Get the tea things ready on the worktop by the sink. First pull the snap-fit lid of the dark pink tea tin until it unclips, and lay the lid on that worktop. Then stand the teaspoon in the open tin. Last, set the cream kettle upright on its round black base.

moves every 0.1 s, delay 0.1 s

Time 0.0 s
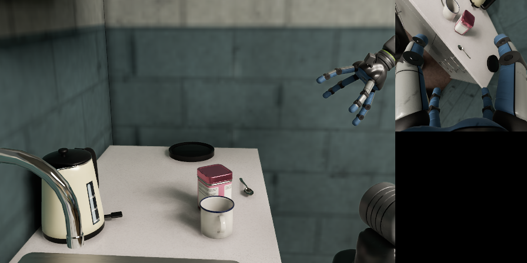C517 R601562529427569493490499600150t500414647i586500647m500586647r414500647e686584482

hold
Ri503500499r497500499
Ri511500495r489500495
Ri520500489r480500489
Ri519500489r481500489
Ri516500489r484500489
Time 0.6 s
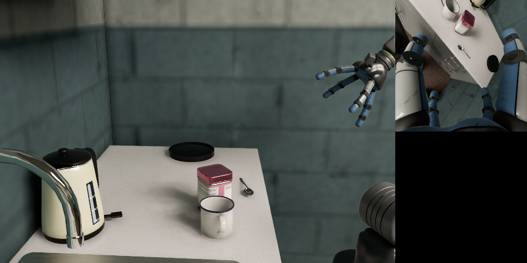C517 R601562529427569493490499600150t500414647i600500640m500586647r400500640e686584482

Ri511500491r489500491
Ri507500494r493500494
hold
hold
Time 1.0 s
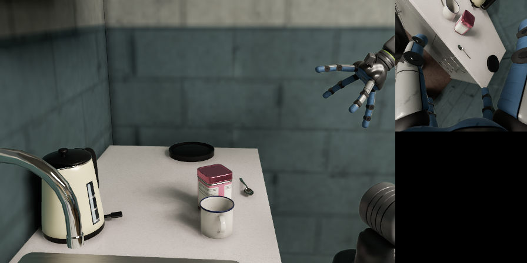C517 R601562529427569493490499600150t500414647i613500630m500586647r387500630e686584482

R495502499499501499500t500506500m500494500
R487505497498503496500t500512500m500489500
R476509495496505493500t500512500m500489500
R465513493494507489500t500509499m500490499
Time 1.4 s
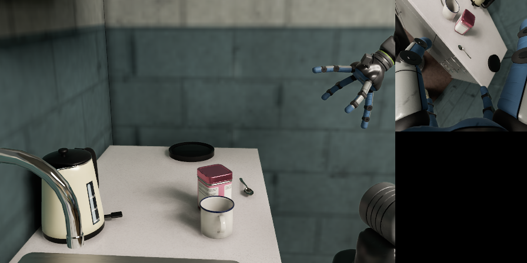C517 R598564528430571494493502600134t500425647i614500629m500575647r386500629e685582481

R456516491493509487500t500506500m500489500
R450519489492510485500t500505500m500489500e479467509
R446520489492512485500t500505500m500495500e475474522
R444521489492513485500t500507500m500496500e470477530
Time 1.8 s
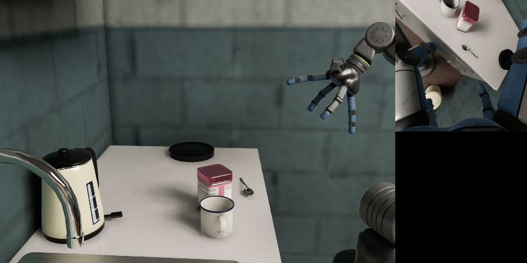C517 R584570525441581494504510599116t500432647i614500629m500564647r386500629e681573482

R443522488493514486500t500498500m500496500e466477531
R442522487494515487500t500507501i497500503m500482499r503500503e462476529
R441522487496517488500t500502500i501500500m500499500r499500500e459473523
R441522487497518489500m500502500
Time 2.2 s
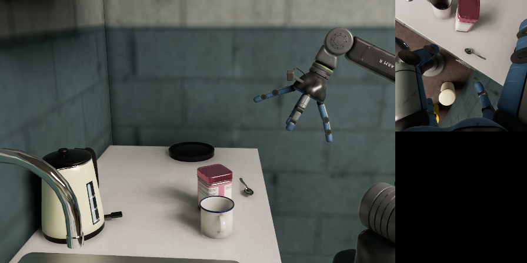C517 R563578521456589496524517596100t500438647i613500630m500554647r387500630e669565493

R443522487499519490500t500501499m500508500
R444522488500520492500m500504500
R446521488502520493500t500501500e451468496
R447521488503520495500e449471494
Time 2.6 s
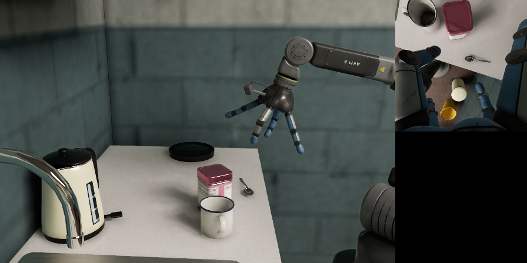C517 R541587516468595505551513585105t500439646i613500630m500561647r387500630e647548494

R448520488504520496500i502500498r498500498
R450519488505521496500e445472481
R453518490505520496500e445478482
R458516491504518497500e448485487
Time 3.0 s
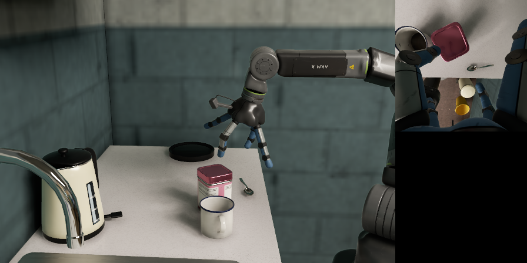C517 R523594512477596517571505570106t500439647i613500631m500561647r387500631e628539489

R466513492504514498500e458492493
R474509494503511499500e469498501
R484505496502507499500e480501505
R492503498
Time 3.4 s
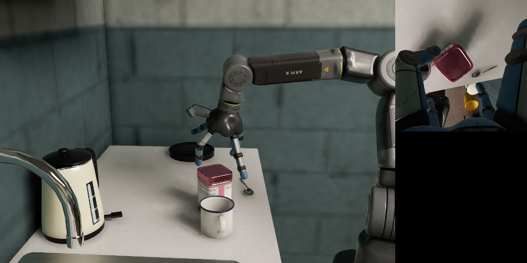C517 R513598510482596523581501559106t500439647i613500631m500561647r387500631e616537487

hold
hold
hold
R499507502t500503500i502500498m500497500r498500498
R497514504t500504500i501500499m500495500r499500499
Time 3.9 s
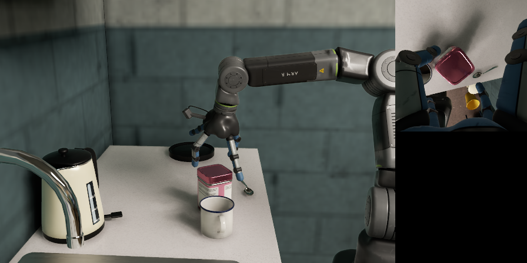C517 R512598510483596524582500558106t500439647i613500631m500561647r387500631e614537488

R496522505t500512499i499500501m500483499r501500501
R497526504t500499500i502500498m500499500r498500498
R498528502t500508500i501500499m500489499r499500499
R499527501t500496500i503500497m500507500r497500497
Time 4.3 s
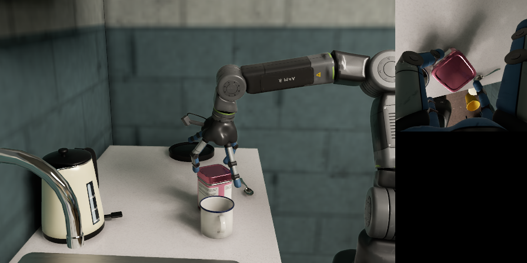C517 R511605511483596524582500558088t500447646i612500632m500551647r388500632e612538489

R500523500
R500518500
R500511500i504500496r496500496
R500505500
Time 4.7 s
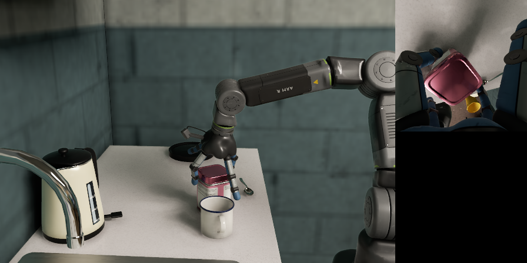C517 R511613512483596524581500558097t500443646i612500632m500556647r388500632e611538491

hold
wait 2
Rt500505500i503500498m500495500r497500498
hold
Rt500505500m500495500
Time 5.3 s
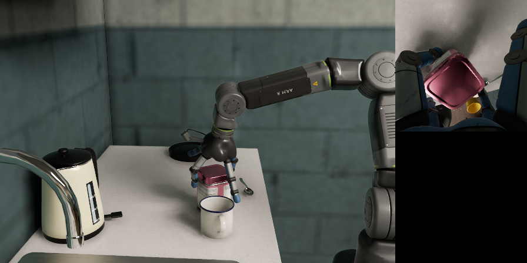C517 R511614512483596524581500558097t500444646i612500631m500556647r388500631e611538491

Rt500505500m500495500
Rt500505500m500495500
Rt500505500m500495500
Rt500505500m500495500
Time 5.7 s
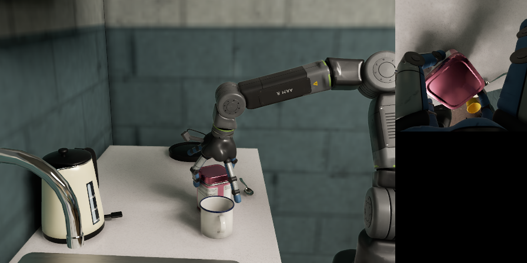C517 R511614512483596524581500558082t500452646i614500629m500549647r386500629e611538491

Rt500505500m500495500
Rt500505500m500495500
Rm500494499
Rt500513497i496500504m500480495r504500504
Rt500521493i494500505m500468489r506500505
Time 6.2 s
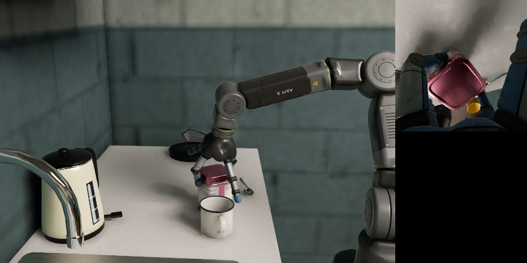C517 R511614512483596524581500558074t500456647i614500629m500546647r386500629e611538491

Rt500524492i494500505m500464487r506500505
Rt500525492i494500505m500463487r506500505
Ri494500505r506500505
Ri493500505r507500505
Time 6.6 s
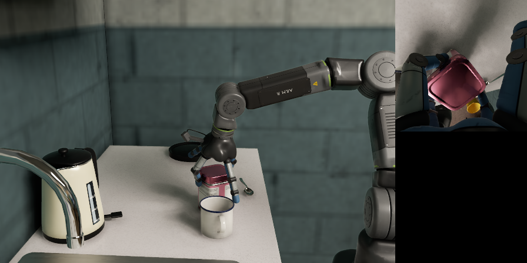C517 R511615512483596524581500558071t500458646i608500635m500545646r392500635e611538491

hold
hold
R500501500i496500502r504500502
R500502500i495500503r504500503
Ri495500503r505500503
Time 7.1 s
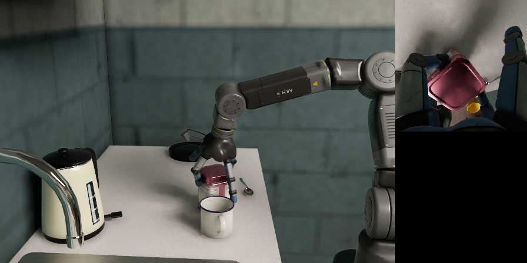C517 R511615512483596524581500558071t500458646i599500641m500545646r401500641e611538491

R500502500i495500502r503500502
Ri497500501r500500499
Ri497500501r500500499
Ri496500502m499463487r501500500
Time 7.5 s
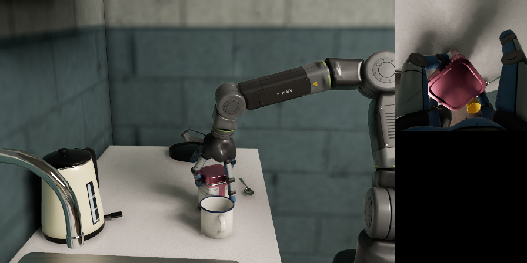C517 R510615512483596524581500558071t500458646i594500643m501545646r404500642e611538491

Ri494500503r503500502
Ri494500502
Ri486500505
Ri486500505
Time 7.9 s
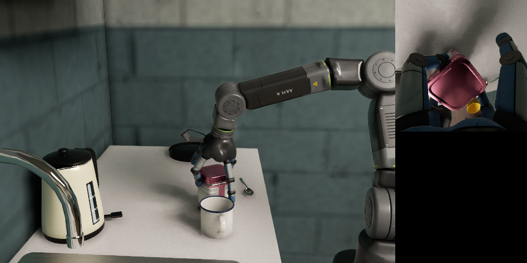C517 R510615512483596524581500558071t500458646i587500646m501545646r406500644e611538491

Ri486500504
Ri486500503
Ri485500503
Ri485500502
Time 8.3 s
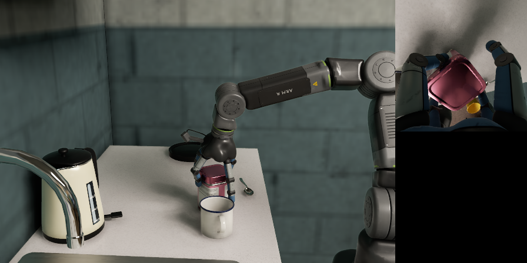C517 R510615512483596524581500558071t500458646i569500651m501545646r407500644e611538491

Ri485500501
hold
hold
Ri495500499
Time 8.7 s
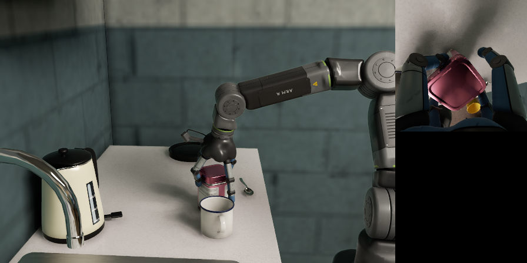C517 R510615512483596524581500558071t500458646i553500653m501545646r407500644e611538491

Ri486500499
Ri486500499
Ri486500498
Ri486500497
Ri488500497
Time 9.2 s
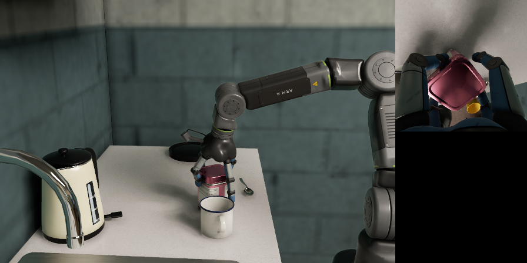C517 R510615512483596524581500558071t500458646i539500651m501545646r407500644e611538491

Ri490500497
hold
Ri492500497
Ri489500496
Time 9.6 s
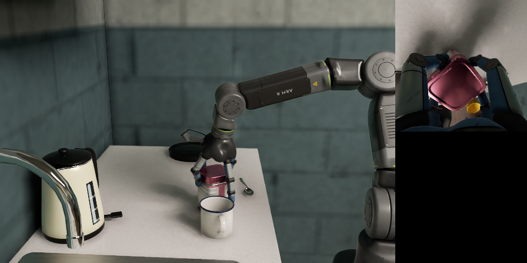C517 R510615512483596524581500558071t500458646i529500649m500545646r407500644e611538491

Ri487500495
Ri487499495m501463487
hold
Ri487498495m502463487
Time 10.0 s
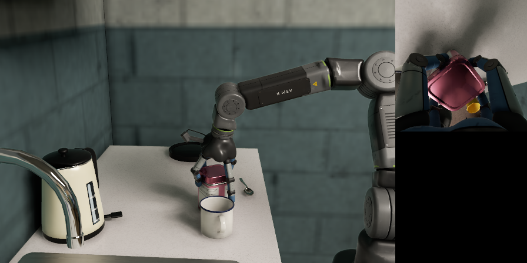C517 R510615512483596524581500558071t500458646i528500648m499545646r407500644e611538491

R500503500
R501504500501500501500
R501505500502500502500
R501506500503500503500
R501507500505500503500
R501507500506500504500
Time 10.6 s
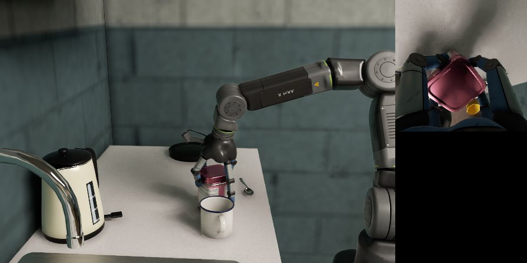C517 R510615511481595526581500558071t500458646i528500648m499544646r407500644e612538490

R502508499507500505500
R502508500506500505500i494500497
R502508500505500503500i491500496
R502507500504499502500i488500496
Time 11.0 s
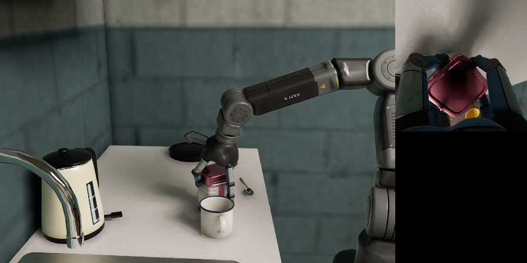C517 R510615511476591533582500558070t500458646i529500649m500544646r407500644e614536485

R501505500
R501503501
R501503501
hold
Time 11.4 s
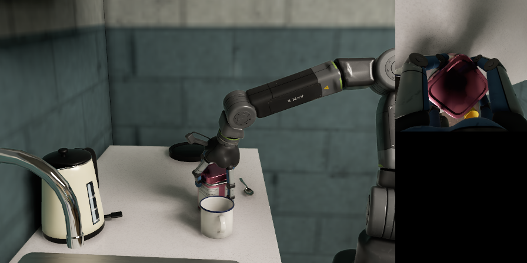C517 R510615511474590535581500559070t500458646i529500649m500544646r407500644e615535484

R501503500
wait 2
Rt500519495i496500499m501472492
Rt500506499i498500499m500490499
Rt500499500i499500500m500500501
Rt500499500i499500500m500501500
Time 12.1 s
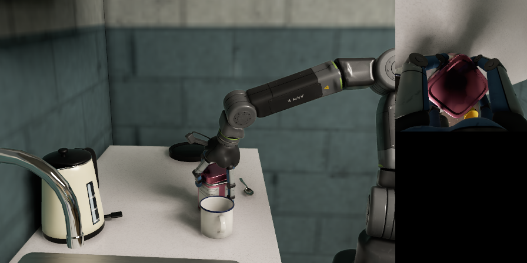C517 R511615511475590535581500559072t500457646i530501649m500545646r407500644e615535484

Rt500499500m500501500
Rt500498500m500502500
Rt500494500i527500503m500505500r493500496
Rt500487500i561500495m500511500r488500493
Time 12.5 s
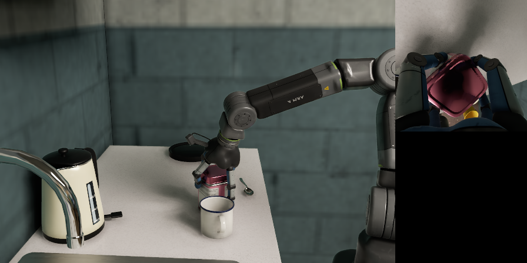C517 R511616511475590536581500559077t500454646i531500650m500547646r406500644e615535484

Ri558500493m500509500r485500490
Rt500494500i549500483r487500490
Ri523500489
Ri514500492r493500494
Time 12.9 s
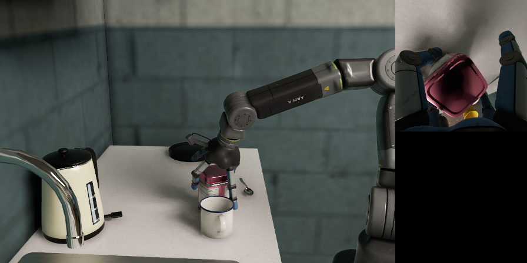C517 R511616511474590536581500559098t500443646i597500642m500556646r392500635e615535484

Ri512500491
hold
Ri504500496
Ri503500498r496500497
R500499500
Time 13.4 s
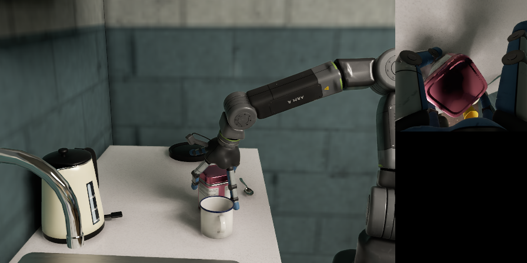C517 R511616511474590536581500559098t500442646i608500635m500557646r388500631e615535484

R502496498497501499500i504500497r498500498
R504491496495501497500i504500496
R506488495493501495500
R506486494493500495500i504500497
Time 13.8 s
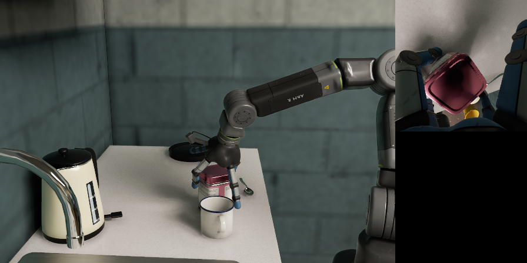C517 R511614511476591533581500558098t500442646i612500632m500557646r385500629e615536485

R506487494493500495500i504500496
R505488494494500496500
R504493496496500497500i501500499
hold
